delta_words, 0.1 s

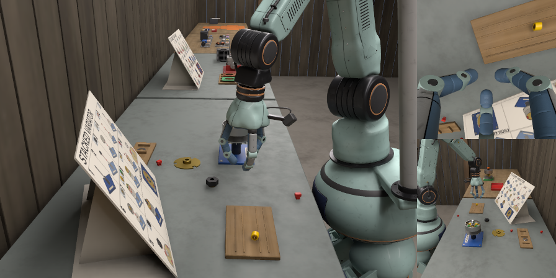R 79 372 806, -6 100 4, -75 -1 -66, 27, tips 0 -22 146, 19 11 146, -19 11 146. Base. Camera 512, 0 37 93, 100 0 0

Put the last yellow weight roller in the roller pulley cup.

R right 4 down 16 near 59 tipnear 1 ccw 2 tipright 2t500500500i500500500m500500500 B500500500
